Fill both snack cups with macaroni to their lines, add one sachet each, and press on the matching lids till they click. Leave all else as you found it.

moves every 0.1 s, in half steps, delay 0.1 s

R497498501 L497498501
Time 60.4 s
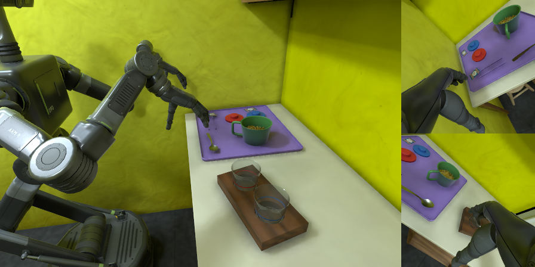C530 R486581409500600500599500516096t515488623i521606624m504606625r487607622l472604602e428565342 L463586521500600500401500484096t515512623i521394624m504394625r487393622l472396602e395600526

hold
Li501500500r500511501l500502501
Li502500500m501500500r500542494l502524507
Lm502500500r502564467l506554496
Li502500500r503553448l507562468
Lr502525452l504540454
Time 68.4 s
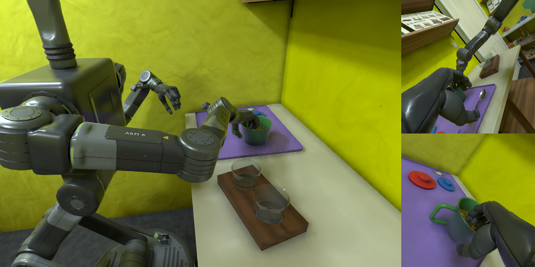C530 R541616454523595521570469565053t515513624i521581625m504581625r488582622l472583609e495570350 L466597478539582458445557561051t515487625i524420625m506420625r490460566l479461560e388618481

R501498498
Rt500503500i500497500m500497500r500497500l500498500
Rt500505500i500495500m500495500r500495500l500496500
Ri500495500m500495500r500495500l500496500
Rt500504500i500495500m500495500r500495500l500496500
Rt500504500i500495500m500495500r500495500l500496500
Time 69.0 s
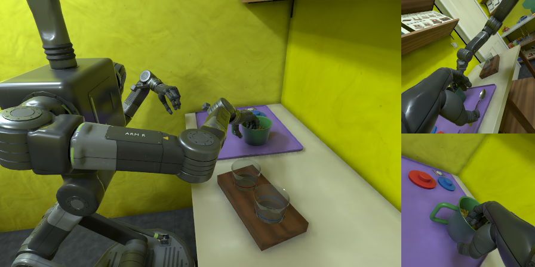C530 R541616454523595521570469565045t515516624i521577625m504577625r488578622l472580609e495571350 L466597478539582458445557561051t515487625i524420625m506420625r490460566l479461560e388618481

Rt500504500i500495500m500495500r500495500l500496500
Rt500504500i500495500m500495500r500495500l500496500
Rt500504500i500495500m500495500r500495500l500496500
Rt500504500i500495500m500495500r500495500l500495500
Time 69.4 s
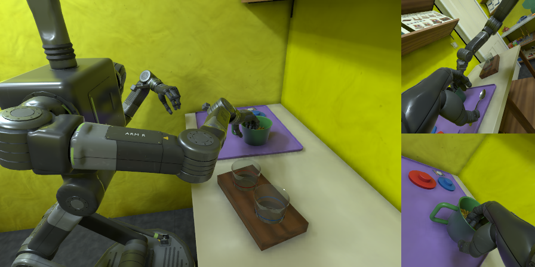C530 R541616454523595521570469565035t515521624i521571625m504571625r488572622l472575609e495571350 L466597478539582458445557561051t515487625i524420625m506420625r490460566l479461560e388618481

Rt500504500i500495500m500495500r500495500l500495500
Rt500504500i500495500m500495500r500495500l500495500
Rt500505500i500495500m500495500r500495500l500495500
Rt500505500i500495500m500495500r500495500l500495500
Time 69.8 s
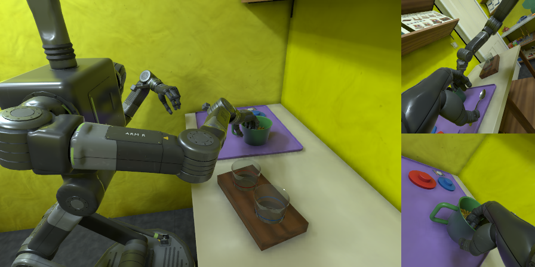C530 R541616454523595521570469565025t515525624i521565625m504565625r488566622l472569609e495571351 L466597478539582458445557561051t515487625i524420625m506420625r490460566l479461560e388618481

Rt500505500i500495500m500495500r500495500l500495500
Rt500505500i500495500m500495500r500495500l500494500
Rt500505500i500494500m500495500r500495500l500494500
Rt500505500i500494500m500495500r500495500l501500500
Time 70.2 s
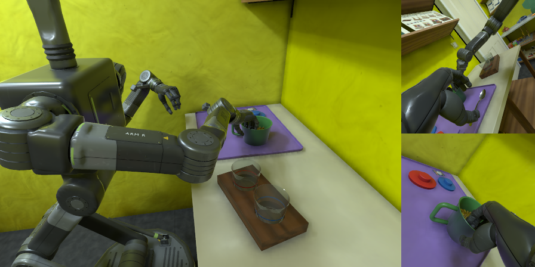C530 R541616454523595521570469565013t515531625i521559626m504559625r488560622l472563609e495571351 L466597478539582458445557561051t515487625i524420625m506420625r490460566l479461560e388618481

Rt499505500i500494500m500495500r500495500
Rt499505500i500499500m500495500r500494500
Rt500505500i500500499m500496500l500501500
Rt501506498i500494498m500499499r500493500l500499500
